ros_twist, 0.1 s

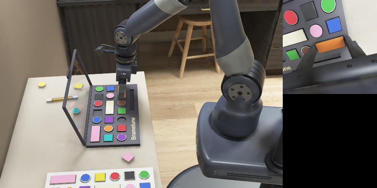R 447 -90 28, 12 2 -99, 17 -99 0, 70. Base. Camera 252 829 781, 10 -76 -64, -99 -13 -1

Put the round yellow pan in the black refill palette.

twist: {linear: {x: 0.050, y: -0.055, z: 0.057}, angular: {x: 0.00, y: 0.00, z: 0.00}}
gripper: {position: 0.070}
cmd_vel: {linear: {x: 0.000, y: 0.000}, angular: {z: 0.00}}
